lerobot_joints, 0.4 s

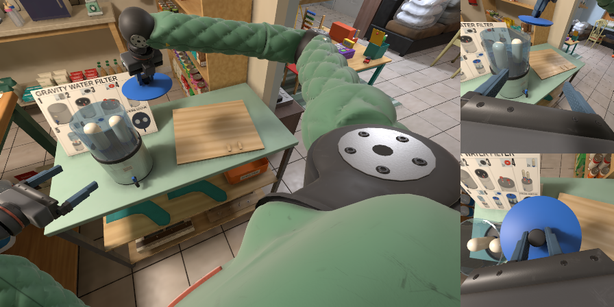R joints 76 59 -70 119 -118 87 61, 772 -300 361, 47 -3 -88, -7 -100 0, 31. L joints 6 -4 -1 135 58 -91 140, 591 35 295, 38 -87 -29, -92 -38 -7, 110. Torso joints 777. Base. Camera 115 -59 730, 44 -45 -78, -71 -70 0
{"right_j1.pos": 76.1, "right_j2.pos": 58.8, "right_j3.pos": -70.3, "right_j4.pos": 118.5, "right_j5.pos": -118.0, "right_j6.pos": 86.5, "right_j7.pos": 60.5, "right_grip.pos": 28, "left_j1.pos": 5.8, "left_j2.pos": -4.1, "left_j3.pos": -1.0, "left_j4.pos": 135.4, "left_j5.pos": 57.6, "left_j6.pos": -91.0, "left_j7.pos": 139.7, "left_grip.pos": 100, "t1.pos": 776.9, "forward.pos": 0.0, "left.pos": 0.0, "turn_left.pos": 0.0}

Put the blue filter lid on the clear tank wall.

{"right_j1.pos": 80.3, "right_j2.pos": 50.2, "right_j3.pos": -70.0, "right_j4.pos": 117.2, "right_j5.pos": -115.2, "right_j6.pos": 90.3, "right_j7.pos": 59.5, "right_grip.pos": 0, "left_j1.pos": 5.6, "left_j2.pos": -4.1, "left_j3.pos": -1.0, "left_j4.pos": 135.4, "left_j5.pos": 57.5, "left_j6.pos": -90.9, "left_j7.pos": 139.5, "left_grip.pos": 100, "t1.pos": 778.5, "forward.pos": -0.1, "left.pos": -0.1, "turn_left.pos": 0.0}
